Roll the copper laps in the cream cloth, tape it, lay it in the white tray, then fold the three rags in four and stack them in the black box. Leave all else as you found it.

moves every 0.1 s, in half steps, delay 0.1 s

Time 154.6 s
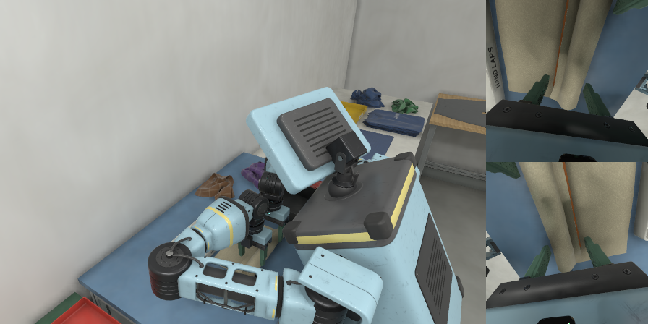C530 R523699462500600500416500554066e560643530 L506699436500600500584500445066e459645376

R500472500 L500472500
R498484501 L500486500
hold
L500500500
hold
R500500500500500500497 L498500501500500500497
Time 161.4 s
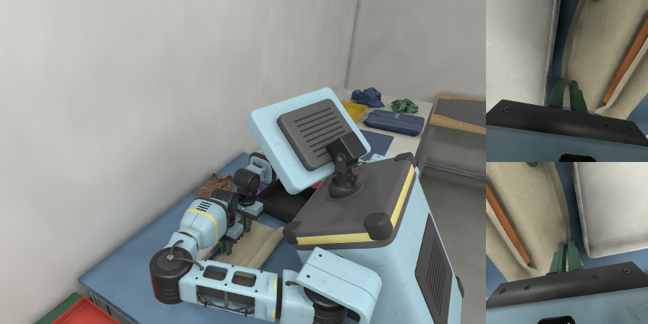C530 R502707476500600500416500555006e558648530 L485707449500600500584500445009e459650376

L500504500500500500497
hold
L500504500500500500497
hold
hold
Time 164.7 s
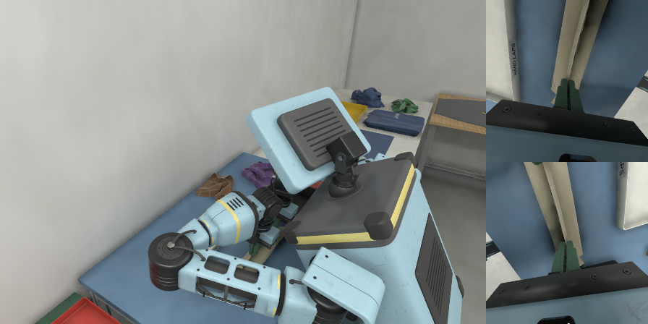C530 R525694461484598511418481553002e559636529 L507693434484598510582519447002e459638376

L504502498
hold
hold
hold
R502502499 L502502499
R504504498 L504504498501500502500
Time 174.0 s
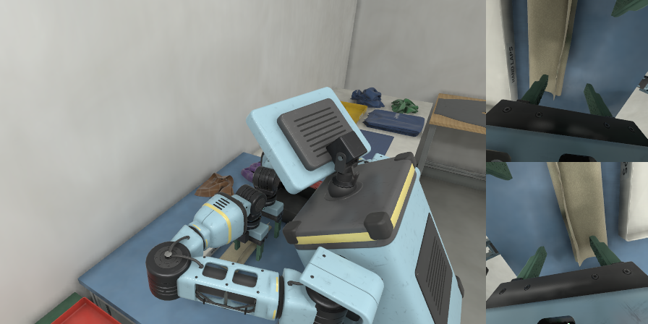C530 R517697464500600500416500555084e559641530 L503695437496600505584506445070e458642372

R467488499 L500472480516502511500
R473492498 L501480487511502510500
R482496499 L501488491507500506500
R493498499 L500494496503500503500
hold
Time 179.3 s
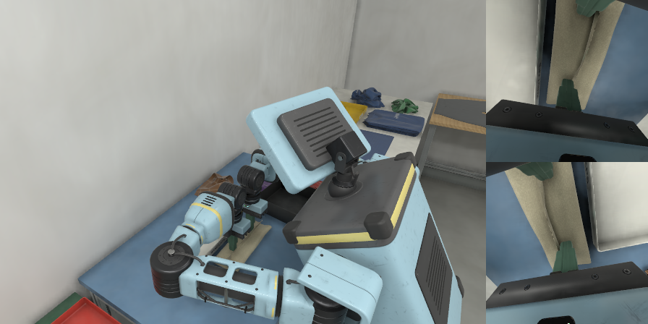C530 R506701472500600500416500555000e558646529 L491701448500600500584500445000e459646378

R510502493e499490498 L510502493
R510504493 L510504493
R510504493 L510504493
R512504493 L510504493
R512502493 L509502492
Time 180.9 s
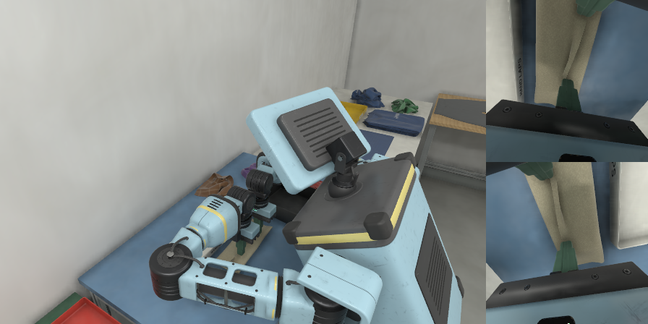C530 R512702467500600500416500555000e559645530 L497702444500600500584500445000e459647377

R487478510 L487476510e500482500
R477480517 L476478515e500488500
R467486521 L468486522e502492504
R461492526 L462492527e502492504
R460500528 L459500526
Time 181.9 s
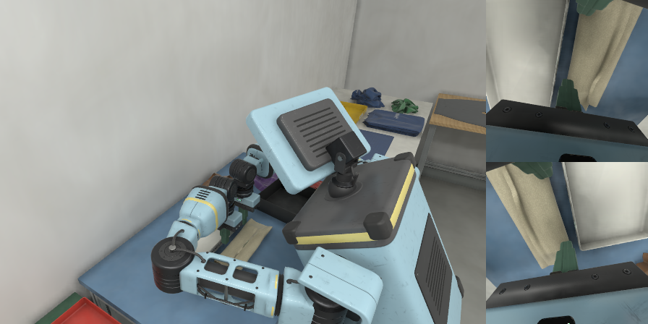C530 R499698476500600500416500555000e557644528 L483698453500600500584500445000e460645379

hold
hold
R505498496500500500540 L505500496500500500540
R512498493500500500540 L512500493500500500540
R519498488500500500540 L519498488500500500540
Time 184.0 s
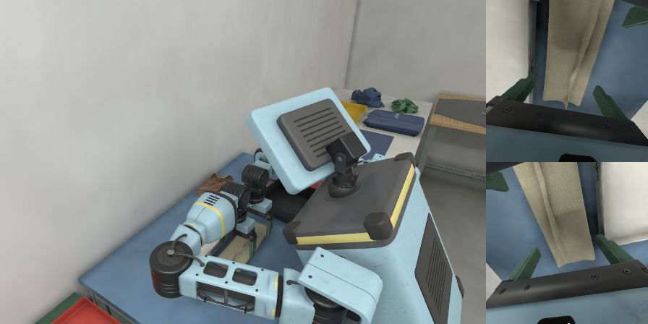C530 R509700470500600500416500555108e559643530 L494700446500600500584500445108e459646377

R500524500 L500522500e500506500
R500524500 L500522500e500504500
R500518500 L500520500
R500512500 L500514500
R499506498 L500506500
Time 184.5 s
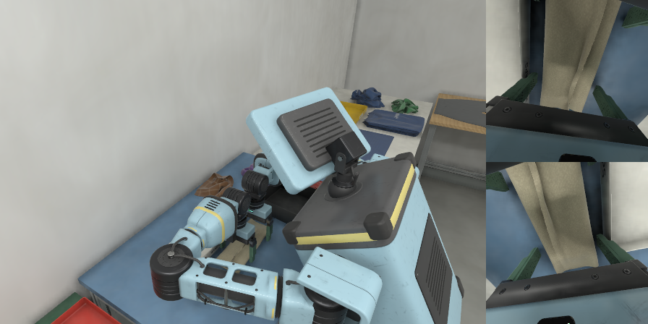C530 R509705470500600500416500555108e559647530 L494705446500600500584500445108e459648377

hold
R500500500
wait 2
R502500499 L502500499
R506500498 L505500496
R508498494 L508498494
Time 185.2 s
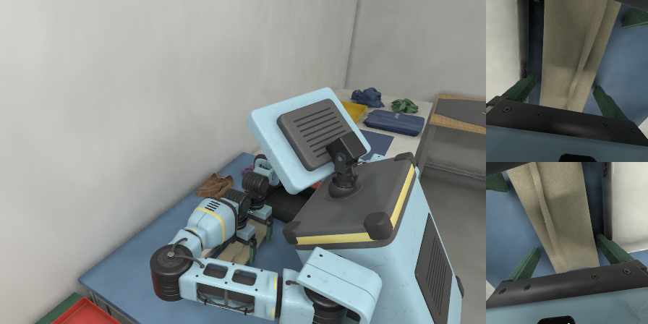C530 R509706470500600500416500555108e559647530 L494706446500600500584500445108e459648377

R510498493 L510498493
R510498493 L510498493
R511500491 L510500493
R511498491 L510500493
R510498493 L509498492
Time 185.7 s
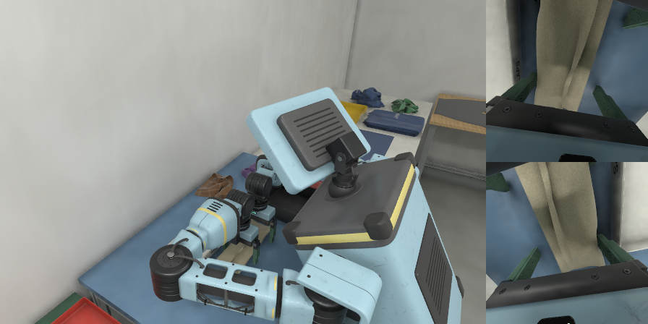C530 R512706468499600500416499555108e559647530 L497705444500600500584500445108e459648377

R508496494 L509494492
R508492494 L508492494
R507490495 L506490498
R504488498 L506488498
R506488498 L506488498
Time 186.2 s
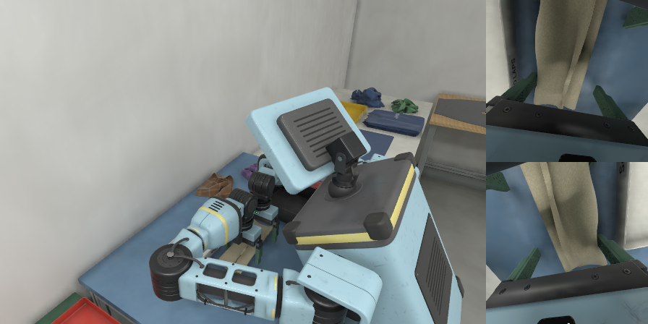C530 R514704466499600500416499555108e559646530 L499703443500600500584500445108e459647377

R505490496 L507490495
R505492496 L505492496
R503494497 L504494498
R502498499
L500500500
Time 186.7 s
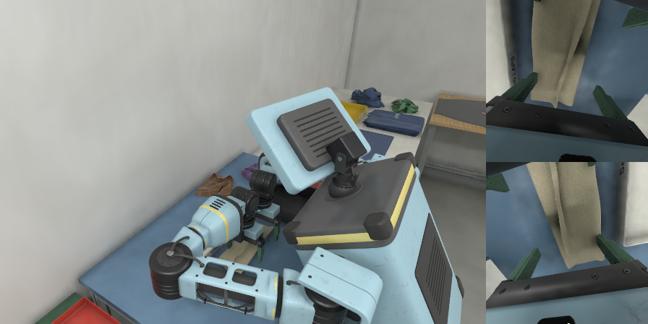C530 R515701466500600500416500555108e559645530 L500701442500600500584500445108e459646377

hold
hold
R500494500 L500496500
R501490502 L500492500
R501484502 L500486500
R503482501e502484499 L500484500
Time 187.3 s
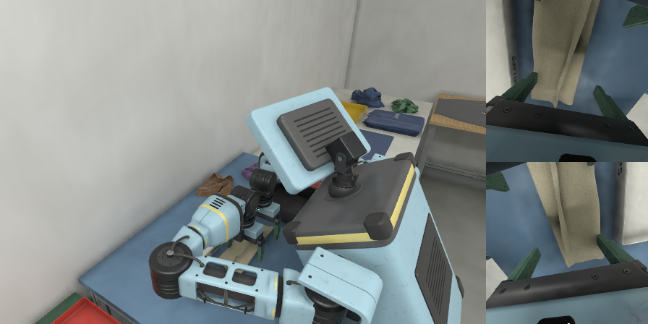C530 R515700466500600500416500555108e559644530 L500700442500600500584500445108e459646377

R501484502e502484499 L500486500
R500488500 L500490500
R500494500
R500498500 L500498500
hold
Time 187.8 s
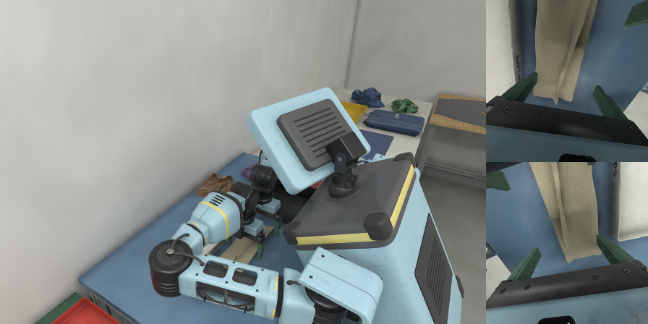C530 R515697466500600500416500555108e560642530 L500697442500600500584500445108e459644377

hold
R503488507500500500460 L500500500500500500460
R504474515500500500460 L501498502500500500460
R507456527500500500460 L501496502500500500460
R512442538499500498460 L499494503500500500460
R515440550499500498466 L500494504500500500460
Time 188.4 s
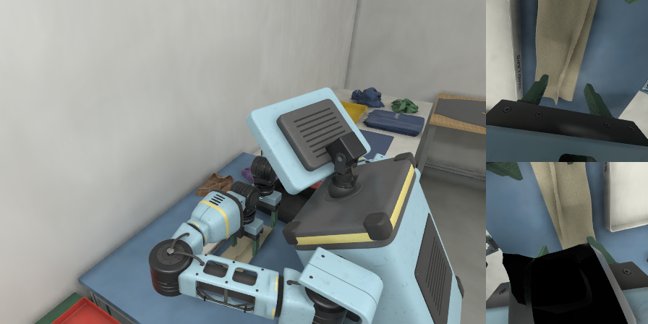C530 R517689470500600500416500555067e563639532 L500697442500600500584500445062e459644377

R515446561498500496500 L502496506500500500471
R516458572498498494500e551482522 L503498507
R514466577498498494500 L503498507
R514470579497500493500 L505500507
R516470582497500493500 L505502507
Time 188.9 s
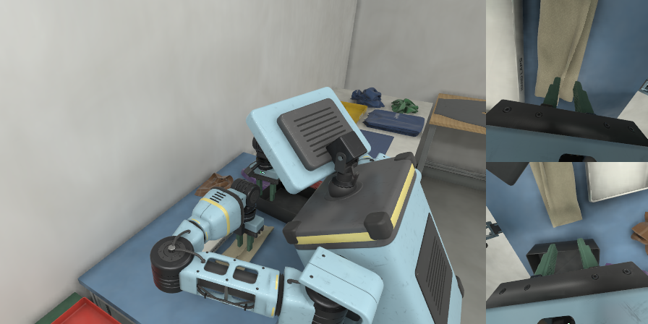C530 R520677489504600497416505554040e576634539 L501696444500600500584500445026e459643378

R516470582497500493500 L503500507
R516470582497500493500e542496512 L503500507
R515474581495498493500e540480507 L506500508
R518478582495498493500e537476504 L506500508
R519484583498500494500e538476503 L503500507
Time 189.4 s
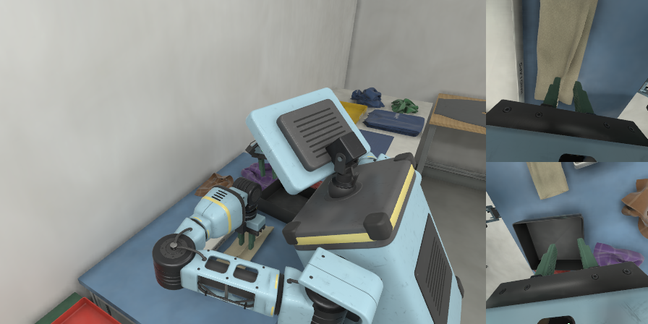C530 R524669511511599493416513553040e588633543 L502696446500600500584500445026e460644381

R519494585498500494500e534484503 L503502507
R518496586497500493500e527488502 L505500507
R520500587497500493500e518492501 L505500507
R519502585498500494500e513496501 L503500507
R519502585498500494500e508492499 L503500507
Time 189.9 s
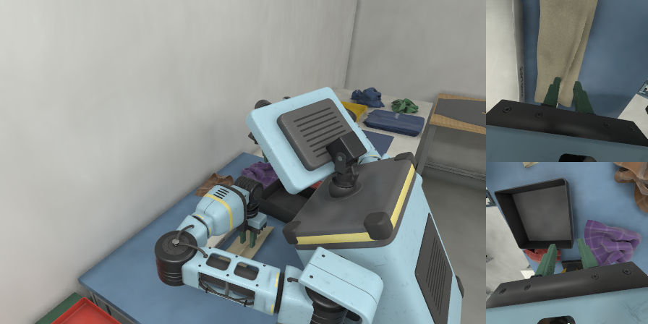C530 R530667535517598489417520552040e596629543 L503696448500600500584500445026e461643383

R519500585498500494500e499490498 L505500507
R519500585498500494500e493496499 L505500507
R519502585497500493500e485494496 L506500508
R520504587497500493500e477488492 L504500509
R518500588498500494500 L503500507
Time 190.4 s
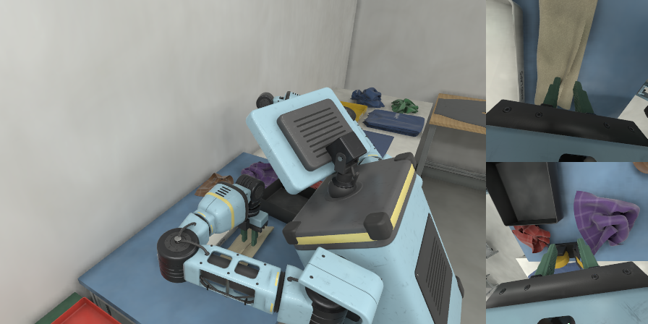C530 R535667559523596485419527551040e596627543 L504696450500600500584500445026e462643386

R519502583499500494500 L505500507
R518504577499498492500e448498485 L505500507
R516504572497498493500e434498478 L502500506
R511502556e435500480 L502500504
R507504541501500497500e437506479 L502502504
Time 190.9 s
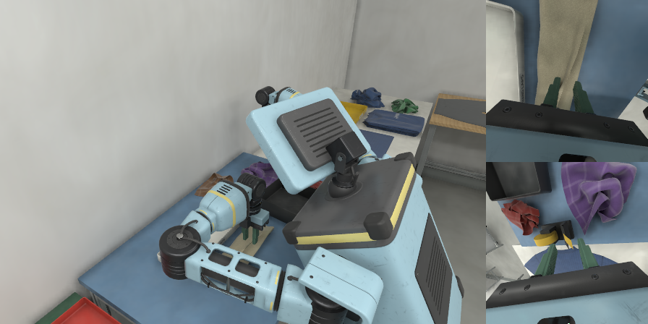C530 R540667580528594481420534550040e583627539 L505696452500600500584500445026e462643388

R503500523e456504484
Re482500493 L500500500e502494499
hold
hold
L500504500
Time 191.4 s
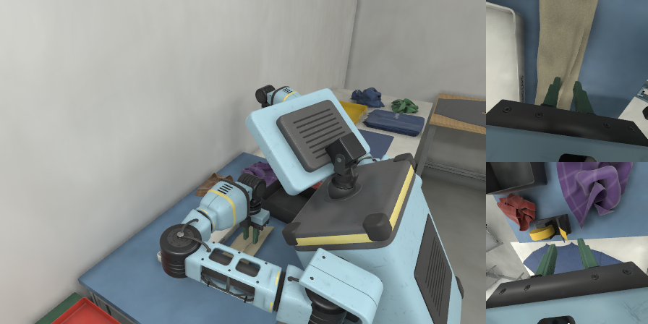C530 R540667584529594482420534550040e574627536 L506696452500600500584500445026e462642388

L498508501
L499512503
L501516502
L501518502
L499516503
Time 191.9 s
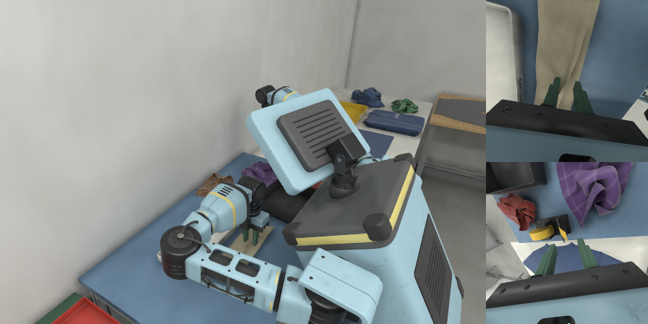C530 R540667584529594482421534550040e574627536 L505699453500600500584500445026e462644388

L499512503
L501510502
L500506500
hold
hold
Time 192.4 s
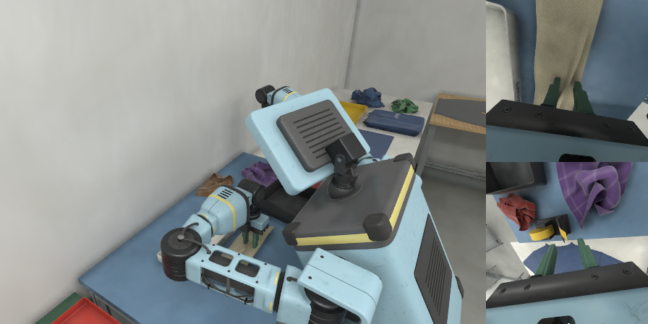C530 R540667584529594482421534550040e574627536 L505702453500600500584500445026e462646389

hold
L500500500500500500497
L500500500500500500497
L500500500500500500497
hold
L500500500500500500497
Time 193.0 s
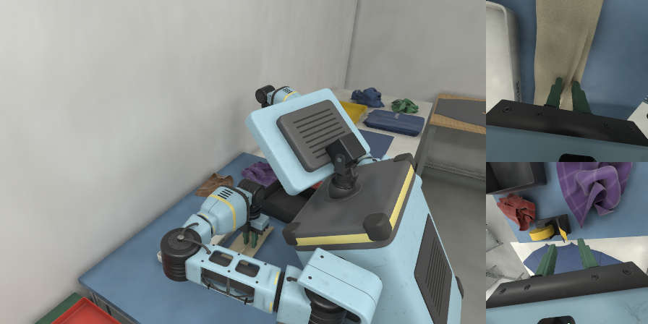C530 R540667584529594482421534550040e574627536 L505702453500600500584500445020e462646389

hold
L500500500500500500497
hold
L500500500500500500497
hold
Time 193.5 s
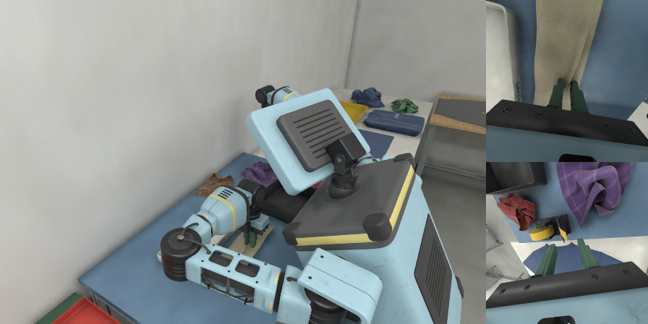C530 R540667584529594482421534550040e574627536 L505702453500600500584500445011e462646389

L500500500500500500497
hold
L500500500500500500497
hold
hold
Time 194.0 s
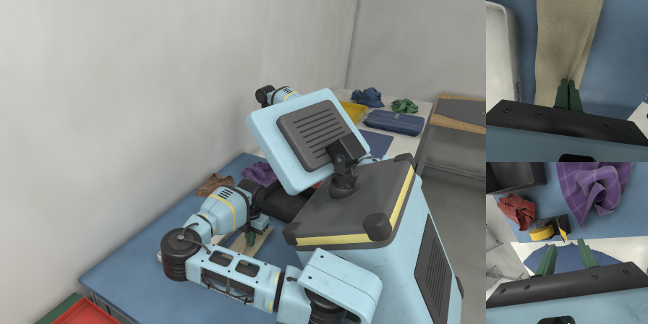C530 R540667584529594482421534550040e574627536 L505702453500600500584500445002e462646389

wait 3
L500498500
L500494500
L500490500
L502490499
L502488499
L502488499
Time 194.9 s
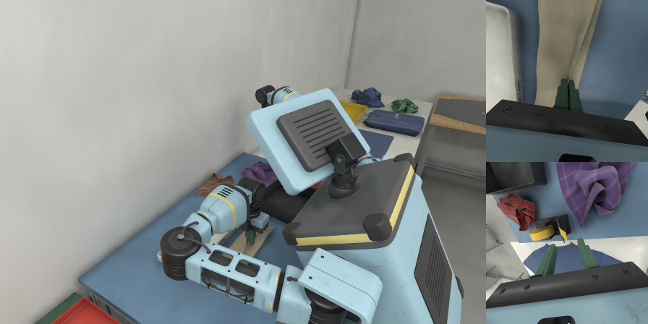C530 R540667584529594482421534550040e574627536 L505700453500600500584500445002e462645389

L502490499
L506492498
L507494495
L508494494
L510494493
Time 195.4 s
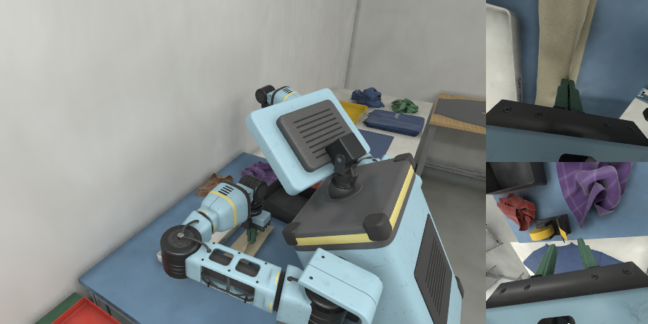C530 R540667584529594482421534550040e574627536 L507697452500600500584500445002e463644389

L510496493
L507498495
L505498496
hold
hold
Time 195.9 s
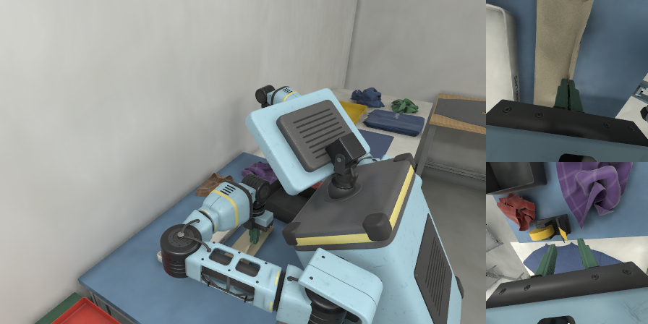C530 R540667584529594482421534550040e574627536 L508696451500600500584500445002e463643389

hold
L504500498
L505500496
L508502494
L510502493
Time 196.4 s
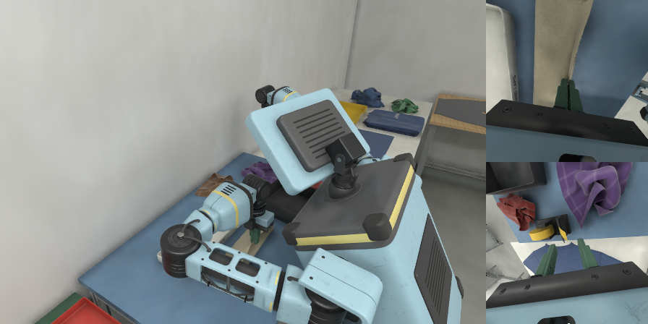C530 R540667584529594482421534550040e574627536 L509696450500600500584500445002e463643389

L510502493
L510502493
L510502493
L510502493
L508502494
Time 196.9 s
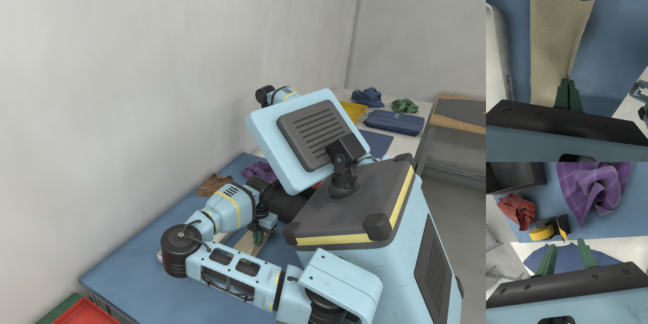C530 R540667584529594482421534550040e574627536 L512697449500600500584500445002e463643389

hold
L503500497
hold
hold
hold
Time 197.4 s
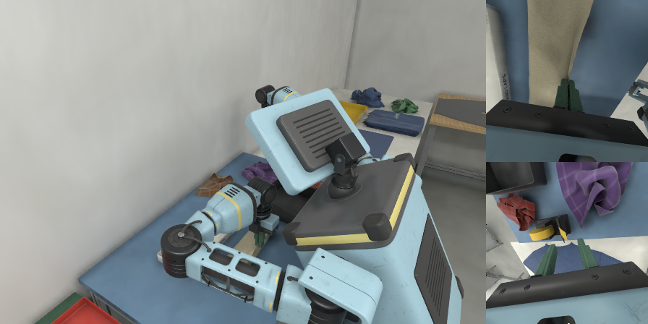C530 R540667584529594482421534550040e574627536 L513697448500600500584500445002e463644389

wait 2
L502502499
L502506499
L504510498
L506510498
L504508498
L502506499
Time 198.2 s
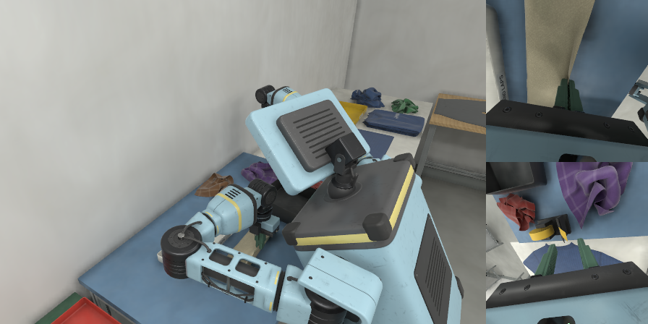C530 R540667584529594482421534550040e574627536 L513699448500600500584500445002e463645389

L502504499
hold
hold
L501502497500500500507
L505504496
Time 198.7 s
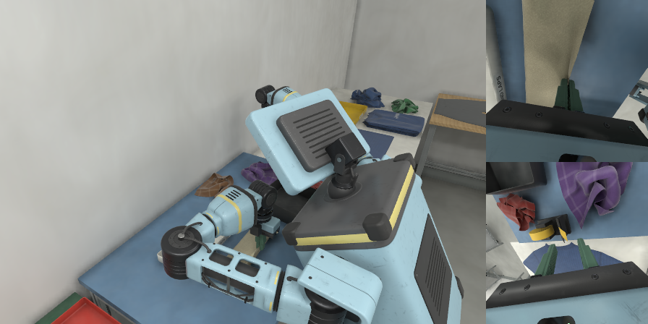C530 R540667584529594482421534550040e574627536 L514700448500600500584500445002e463645389

L507504495e503494503
L507504497
L509504496
L510502493
L510498493
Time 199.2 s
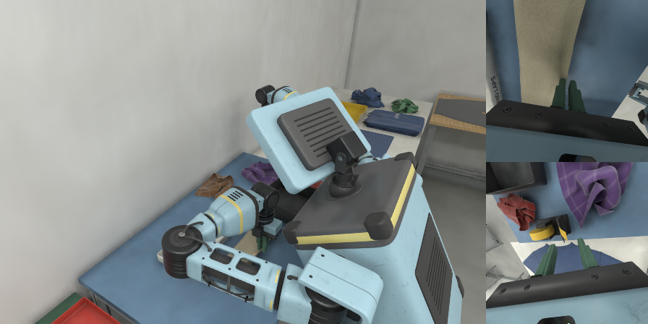C530 R540667584529594482421534550040e574627536 L516701447500600500584500445008e463645390

L511498495
L507494497
L503488501
L498484505
L492482508
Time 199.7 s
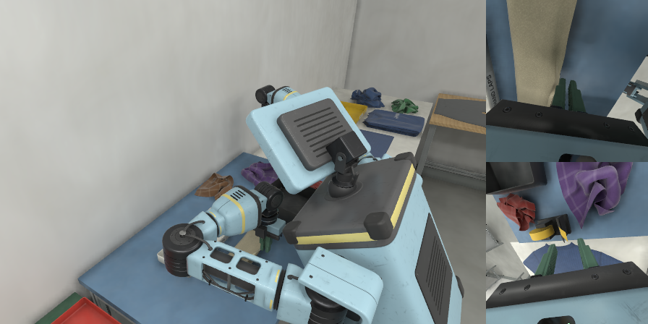C530 R540667584529594482421534550040e574627536 L518700446500600500584500445008e463644391

L488486512
L483494516
L479500518
L477502518
L480502515
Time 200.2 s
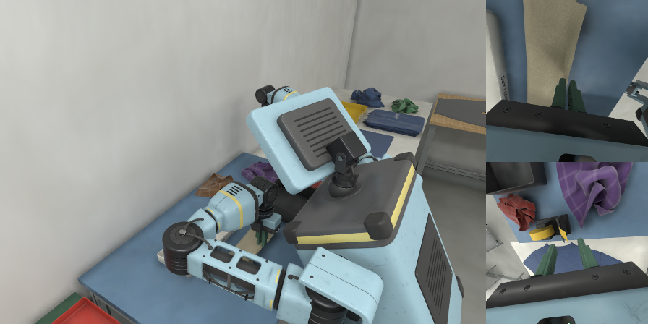C530 R540667584529594482421534550040e574627536 L514697449500600500584500445008e464643390

L487502510
L493500505
hold
L500500500
hold
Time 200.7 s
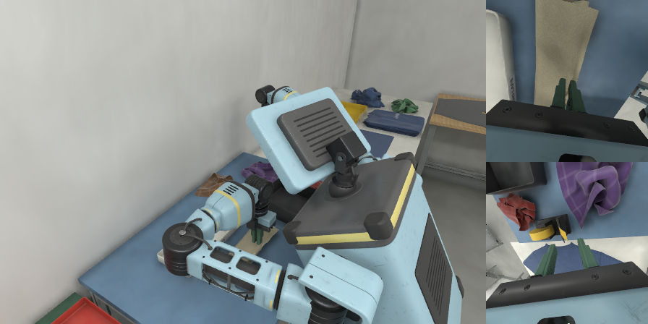C530 R540667584529594482421534550040e574627536 L511697452500600500584500445008e463643390

L500502500500500500492
L500504500
L498506501
L498512501
L498514501
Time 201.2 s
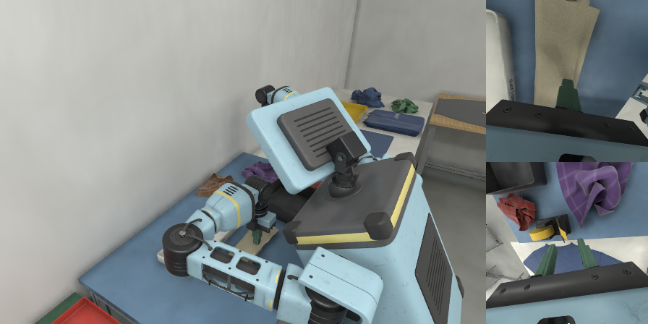C530 R540667584529594482421534550040e574627536 L511698452500600500584500445000e463644390

L500514500
L500512500
L500510500
L498508501
L498508501
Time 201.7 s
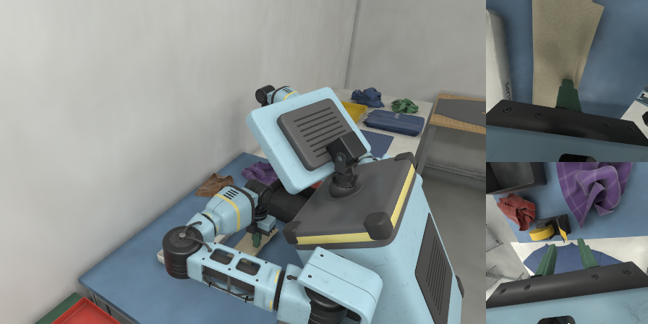C530 R540667584529594482421534550040e574627536 L511702452500600500584500445000e463646390

L500506500
hold
hold
L498502501
L497504503
L493504505
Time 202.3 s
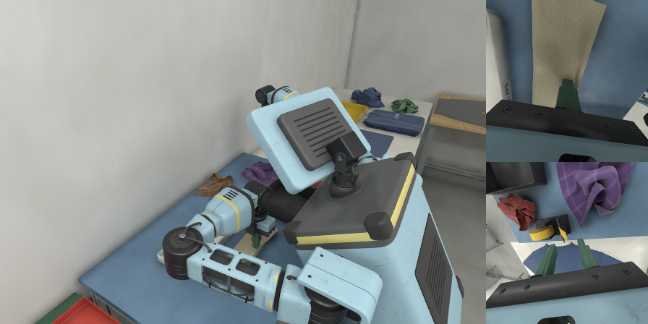C530 R540667584529594482421534550040e574627536 L510702452500600500584500445000e463647390

L490504507
L488504507
L486504508
L486504508
L486504508
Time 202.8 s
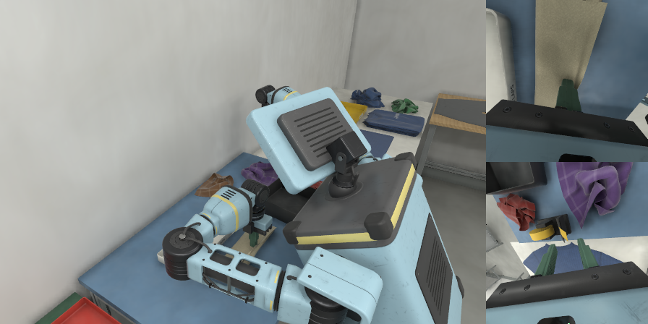C530 R540667584529594482421534550040e574627536 L508702454500600500584500445000e463647390

L486504508e499492498
L486504508e500494500
L487504510
L487504510
L486504508
